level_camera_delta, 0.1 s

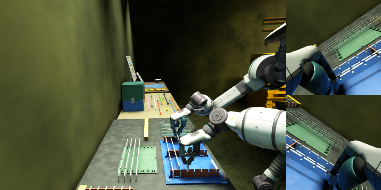R 197 485 1104, -11 99 1, -99 -11 3, 0, tips 22 49 152, 25 66 155, 9 55 79. L 188 485 780, -12 99 0, 99 12 -3, 0, tips 22 -49 152, 25 -66 154, 9 -56 78. Base. Camera 558, -1 20 98, 100 4 0

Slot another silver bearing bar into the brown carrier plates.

R498504500500499501500t505534483i507463480m500500500 L499504500500500500500t505466483i507533482m500500500 B500500500
